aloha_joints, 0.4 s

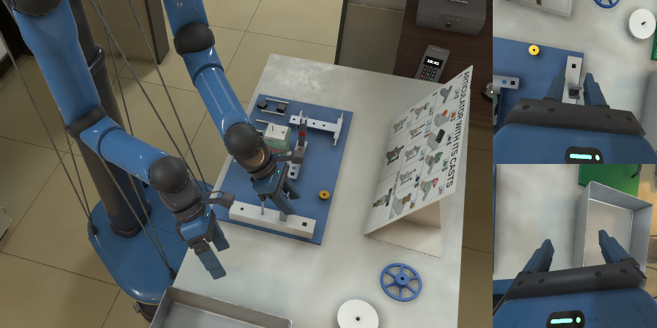R joints 21 -6 115 0 -75 132, 490 -374 162, 54 -20 -82, 32 -85 42, 86. L joints -45 31 59 -26 -70 -125, 575 -154 119, 53 5 -85, 9 -100 0, 37. Torso joints 834. Base. Camera 769 -831 1157, -26 56 -78, 92 39 -2
[-0.789, 0.539, 1.034, -0.448, -1.226, -2.184, 0.39, 0.370, -0.101, 2.015, 0.004, -1.304, 2.312, 0.92, 0.834, 0.000, 0.000, 0.000]

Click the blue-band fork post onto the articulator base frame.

[-0.790, 0.538, 1.036, -0.448, -1.228, -2.183, 0.11, 0.370, -0.101, 2.015, 0.004, -1.304, 2.312, 0.92, 0.834, 0.000, 0.000, 0.000]
